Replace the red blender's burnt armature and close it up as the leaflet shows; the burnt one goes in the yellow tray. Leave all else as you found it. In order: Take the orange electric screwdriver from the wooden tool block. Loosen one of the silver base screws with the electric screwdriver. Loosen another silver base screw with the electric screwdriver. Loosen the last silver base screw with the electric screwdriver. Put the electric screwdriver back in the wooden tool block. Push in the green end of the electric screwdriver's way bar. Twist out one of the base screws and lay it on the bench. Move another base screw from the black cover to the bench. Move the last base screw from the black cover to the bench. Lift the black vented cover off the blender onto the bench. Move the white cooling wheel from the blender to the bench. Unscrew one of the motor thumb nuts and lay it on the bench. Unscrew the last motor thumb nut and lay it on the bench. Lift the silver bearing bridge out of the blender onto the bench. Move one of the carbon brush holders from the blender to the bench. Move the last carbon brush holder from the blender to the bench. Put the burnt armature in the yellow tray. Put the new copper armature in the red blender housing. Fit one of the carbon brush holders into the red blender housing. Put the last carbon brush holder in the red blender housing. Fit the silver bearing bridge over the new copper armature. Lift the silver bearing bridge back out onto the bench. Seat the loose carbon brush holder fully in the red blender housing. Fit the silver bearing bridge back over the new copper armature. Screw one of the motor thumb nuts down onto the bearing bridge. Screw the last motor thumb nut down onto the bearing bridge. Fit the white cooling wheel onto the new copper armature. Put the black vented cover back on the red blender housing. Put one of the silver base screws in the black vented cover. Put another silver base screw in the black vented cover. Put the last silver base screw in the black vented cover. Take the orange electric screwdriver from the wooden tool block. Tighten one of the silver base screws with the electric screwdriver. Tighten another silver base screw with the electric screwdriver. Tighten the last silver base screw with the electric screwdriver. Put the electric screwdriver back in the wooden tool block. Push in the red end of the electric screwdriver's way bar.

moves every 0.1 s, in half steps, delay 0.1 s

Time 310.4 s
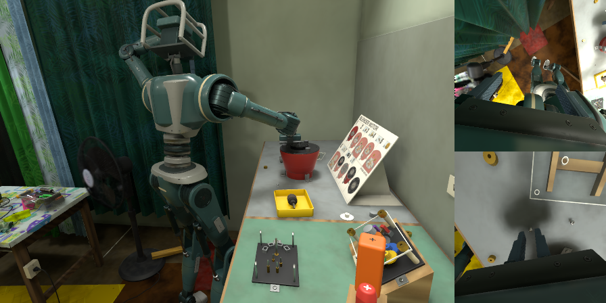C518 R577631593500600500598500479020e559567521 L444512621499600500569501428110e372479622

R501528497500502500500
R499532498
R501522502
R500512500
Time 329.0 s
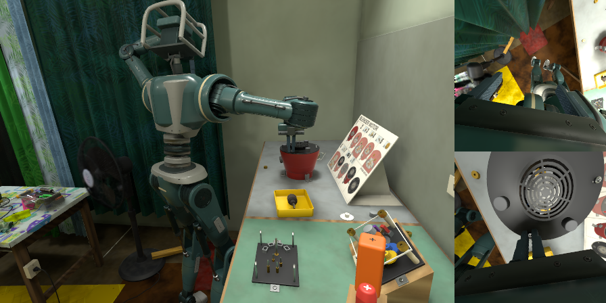C518 R566603537500600500598500479013e559546463 L444512621499600500569501428110e372479622

hold
hold
hold
R506470494500508500500
R513442487500516500500
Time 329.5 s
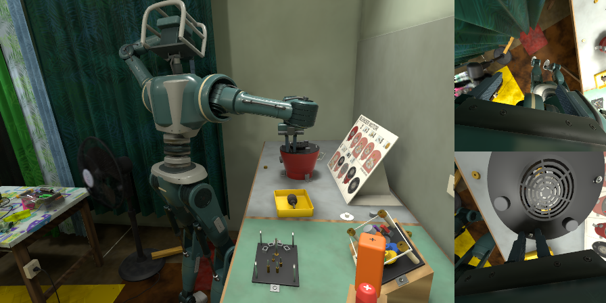C518 R566603537500600500598500479020e559546463 L444512621499600500569501428110e372479622

R525432469500526500500
R537440454500534500514
R548450442500538500500
R554460436499538498526
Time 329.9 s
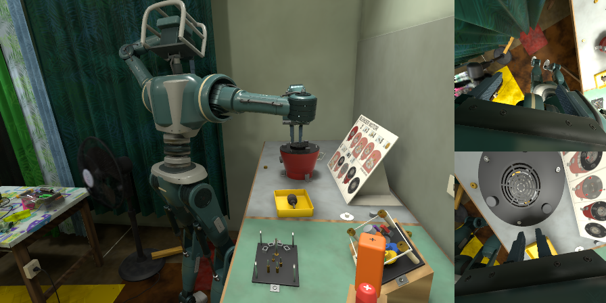C518 R572589530500600500591500459027e557540458 L444512621499600500569501428110e372479622

R557466434499538498500
R556472432498538501521
R556474432500538500500
R557478431500538500500
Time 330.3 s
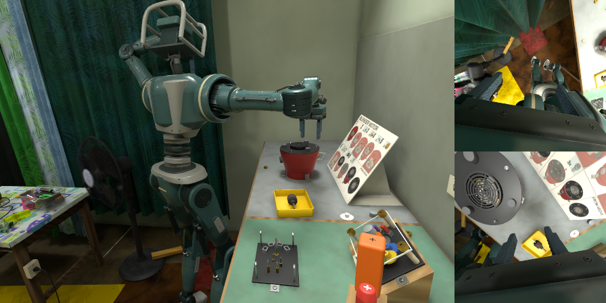C518 R584582516500600500576500436061e551534450 L444512621499600500569501428110e372479622

R557480431500538500500
R557482431500536500500
R559482430499536498500
R559482430497538499500
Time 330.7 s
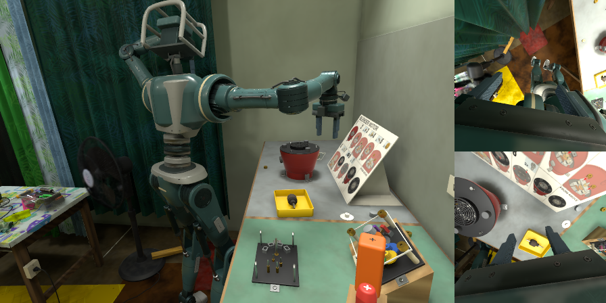C518 R596578501500600501556500417061e547530445 L444512621499600500569501428110e372479622

R557484431498538501500
R557486431500538500500
R558488428499538498500
R557492431499536498500
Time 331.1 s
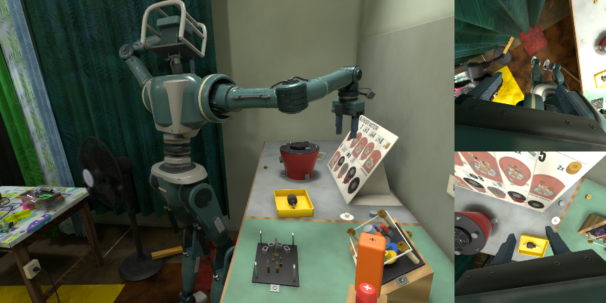C518 R608575486500600500531500405061e546529445 L444512621499600500569501428110e372479622

R550504441499532498500
R540512455499526498500
R521510474500516500500
hold
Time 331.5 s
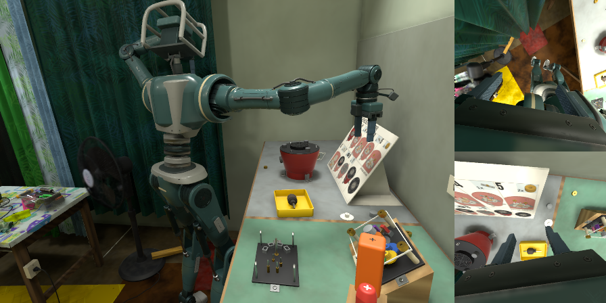C518 R617576475500600500510500400061e548531446 L444512621499600500569501428110e372479622

R500500500
hold
hold
B499498493
B498494482
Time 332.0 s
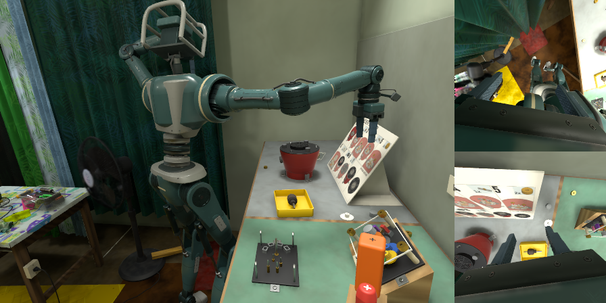C518 R617576474500600500509500400061e548531447 L444512621499600500569501428110e372479622

B496490468
R501502497500500500500 B495487455
B494484443
B492481435
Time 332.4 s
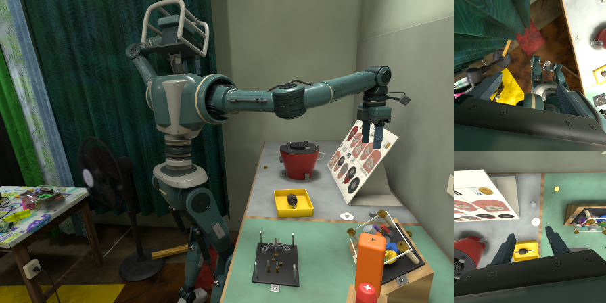C518 R612576452500600500499500400061e542531435 L455512616499600500561501421110e382479624

B491479428
B490477423
B491477422
B491477423
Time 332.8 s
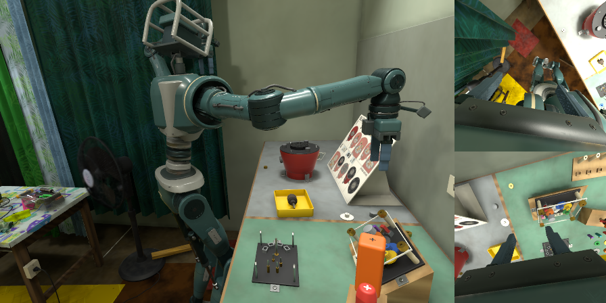C518 R591576404500600500475500403061e517531401 L478512600499600501540501409110e411479626

B491479425
R500500500 B491480431
B492482439
B494485449
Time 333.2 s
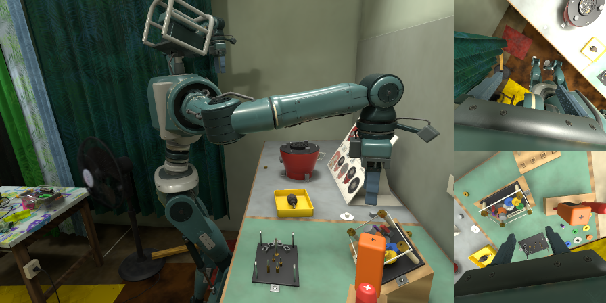C518 R568576371500600500457500410061e497531384 L492512585500600501523501403110e429479623

B495489460
B497492474
B499496487
hold
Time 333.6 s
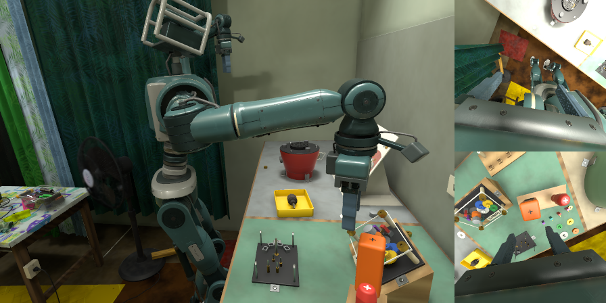C518 R551576354500600500448500414061e480531374 L499512575500600501513501401110e442479619

hold
hold
hold
hold
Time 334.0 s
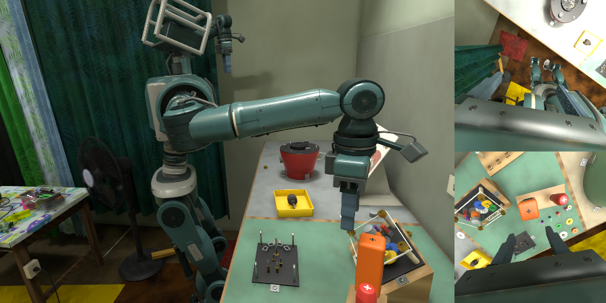C518 R552576355500600500448500415061e480531373 L499512575500600501513501401110e443479619

hold
hold
R518492483
R534486468
R537498466500498500500
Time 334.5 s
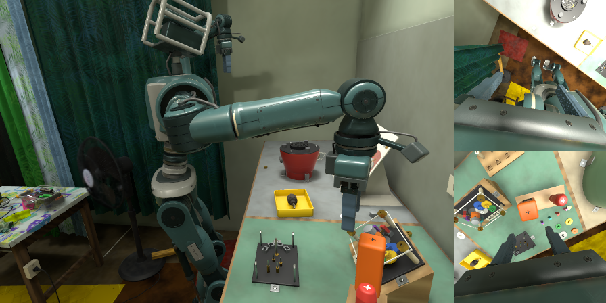C518 R553575353500600500448500415061e482532373 L499512575500600501513501401110e443479619

R529510471
R515510483
hold
R502500499
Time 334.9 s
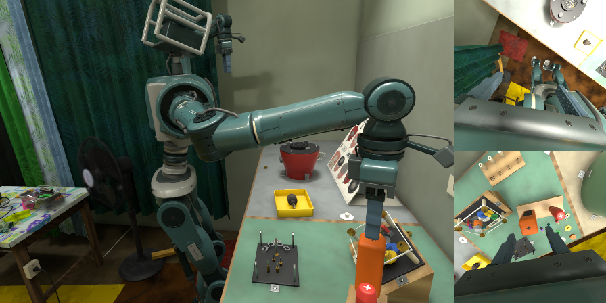C518 R559576347500600500449500414061e491537376 L499512575500600501513501401110e443479619

hold
R501504502
R501526504500502500500
R502550506501504502500
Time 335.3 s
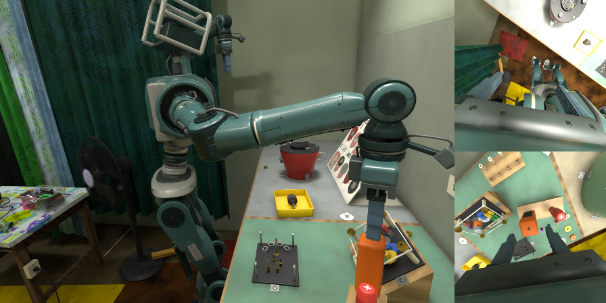C518 R559576348500600500449500414061e491537376 L499512575500600501513501401110e443479619

R501566504
R501572502500502500500
R498574501
R498572501
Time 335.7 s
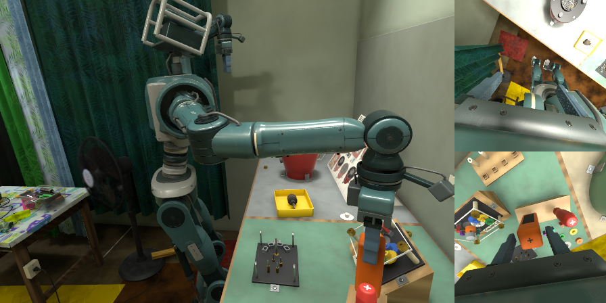C518 R559590348499600500447500415061e490538376 L499512575500600501513501401110e443479619

R500558500
R500542500
R500522500
hold
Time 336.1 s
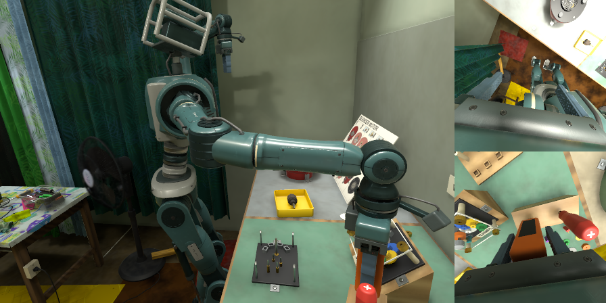C518 R559602348499600500447500415061e490540376 L499512575500600501513501401110e443479619

R500500500
R500500500500500500460
R500500500500500500460
R500500500500500500460
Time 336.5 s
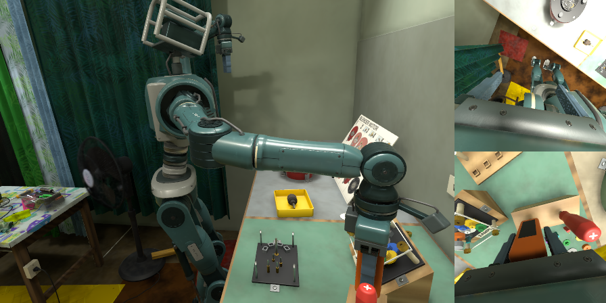C518 R559602348500600500447500415051e490541376 L499512575500600501513501401110e443479619

R500500500500500500460
R502500503502500499460
R502498503502500499490
R502498503502500499490
R502498503502500499490
hold
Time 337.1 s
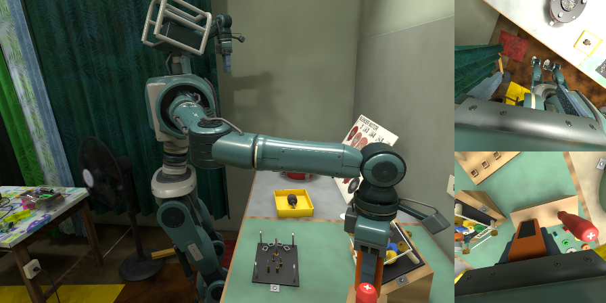C518 R559602348499600499447499415042e490541376 L499512575500600501513501401110e443479619

hold
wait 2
R502472503
R502444503
R502418503
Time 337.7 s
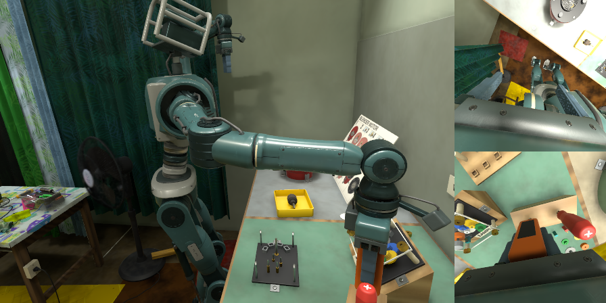C518 R559599348499600499447499415042e490540376 L499512575500600501513501401110e443479619

R502412506502498499500
R504408521502488499500
R507410543502478499500
R509420568502474499500
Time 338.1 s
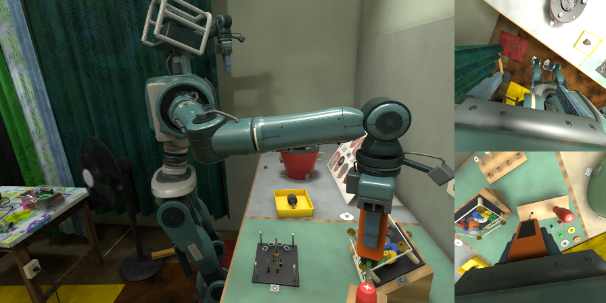C518 R559581351499600500452499413042e490537376 L499512575500600501513501401110e443479619

R511438589500472500500
R511454600500470500500
R512464605500470500500
R511470608503472501500
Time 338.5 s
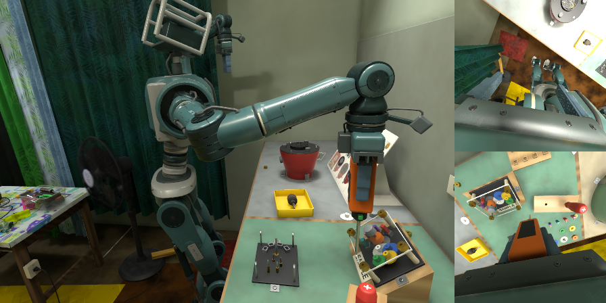C518 R562569369500600499471499404042e490536376 L499512575500600501513501401110e443479619

R511474608503472501500
R510478609502470499500
R508482610500470500500e533506514
R506484611501470502500e537498516
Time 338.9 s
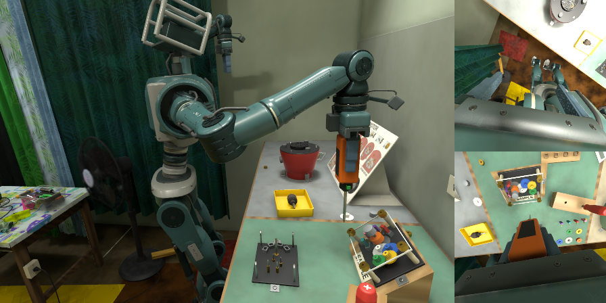C518 R564564392500600500492500400042e495538378 L499512575500600501513501401110e443479619

R507484608501472502500e541488518
R507484608502472499500e542482520
R506486611502470499500e543476522
R503488610502472499500e546476527
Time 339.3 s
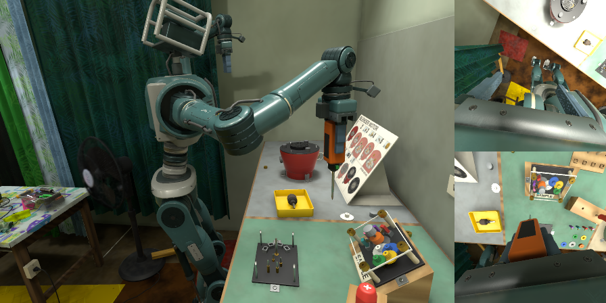C518 R566561415500600500513500401042e504536382 L499512575500600501513501401110e443479619

R502488612501472502500e548470533 Le499500503
R501490610501472502500e548466536
R500490608500470500500e548464540
R501490610502470499500e550466546
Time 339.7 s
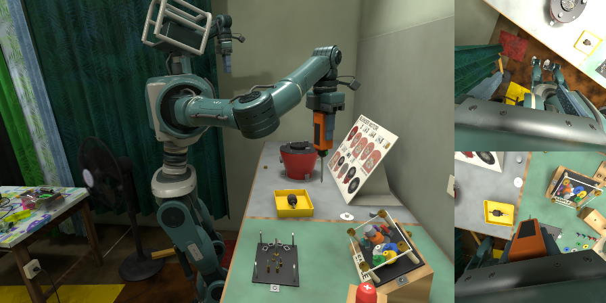C518 R566559438499600500533501406042e514530388 L499512575500600501513501401110e443479619

R500490608502472499500e552470554
R498490609500472500500e551470560
R496492610500470500500e550474565
R496492610502470499500e549482571
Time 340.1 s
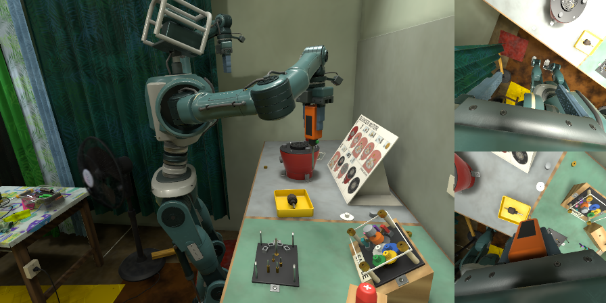C518 R566558461499600500552500415042e525523399 L499512575500600501513501401110e443479619

R496494610503472501500e546490573
R494496607501472502500e543492580
R492500601500472500500e536494577
R495506583502478499500e526498562
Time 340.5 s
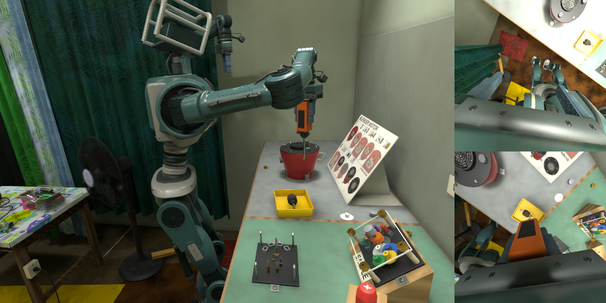C518 R565557484499600500569501428042e535520415 L499512575500600501513501401110e443479619

R495512561502484499500e517502544
R497510531
R499502510500496500500
hold
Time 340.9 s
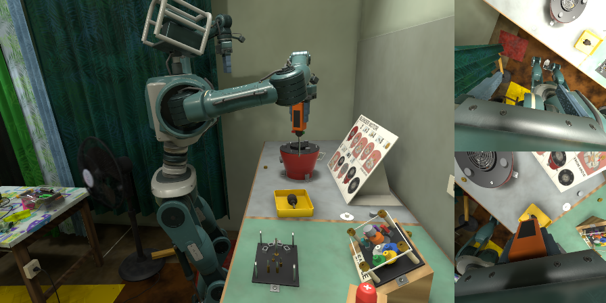C518 R565559495499600500576501435042e539520426 L499512575500600501513501401110e443479619

hold
B500500501
B502503510
B504508527
R499498503 B507513546
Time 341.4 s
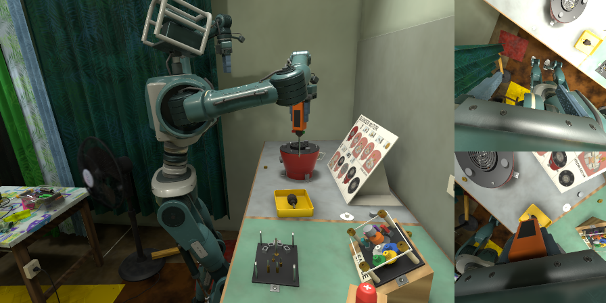C518 R565559496499600501577501436042e540520427 L499512576500600501513501401110e442479619

B508517558
B509519563
B509518561
B507515551
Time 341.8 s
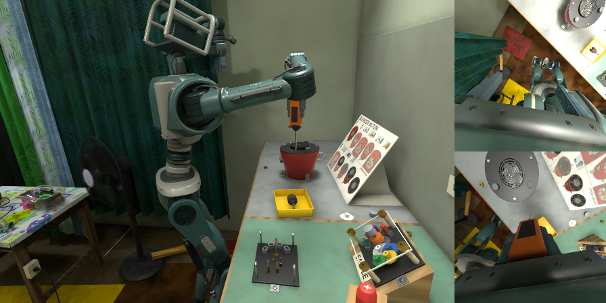C518 R567559521499600500586501448042e553520449 L490512590500600500528501404110e427479624

B505510534
B502504515
hold
hold
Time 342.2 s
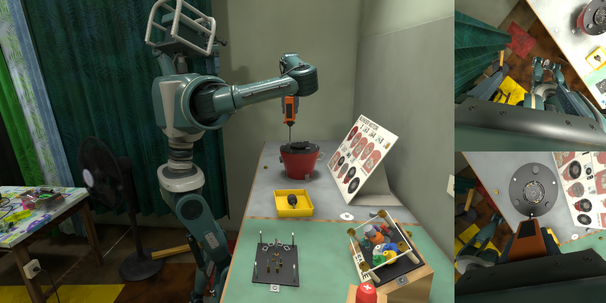C518 R566559540499600500591501458042e560520466 L481512600500600500539500408110e415479626

hold
hold
hold
hold
